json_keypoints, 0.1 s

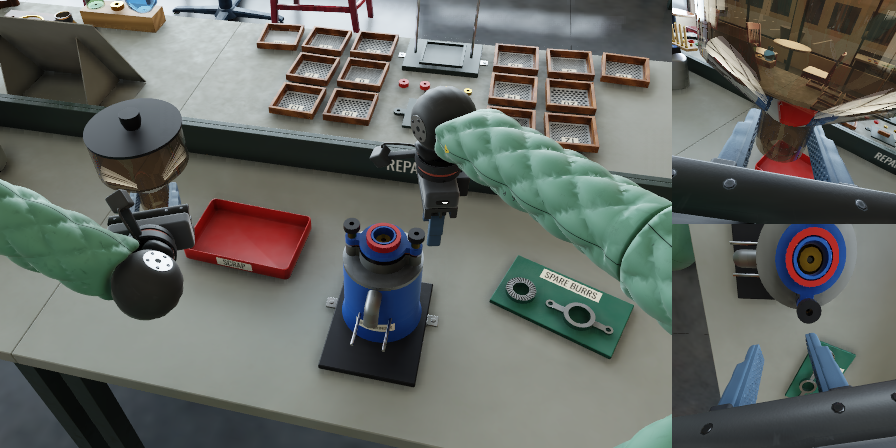R 791 -227 294, 0 0 -100, 95 33 0, 44. L 668 180 370, 86 48 -16, 49 -87 0, 47. Base. Camera 103 -318 1016, 65 24 -72, 31 -95 -4
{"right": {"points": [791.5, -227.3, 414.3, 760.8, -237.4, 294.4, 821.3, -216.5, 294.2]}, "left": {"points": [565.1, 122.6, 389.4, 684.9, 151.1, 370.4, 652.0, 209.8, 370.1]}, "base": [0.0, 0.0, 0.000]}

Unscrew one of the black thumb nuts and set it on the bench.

{"right": {"points": [809.3, -208.3, 409.3, 777.9, -205.6, 289.1, 841.8, -210.0, 289.4]}, "left": {"points": [566.2, 122.1, 389.9, 683.7, 155.0, 371.1, 655.7, 205.0, 371.0]}}
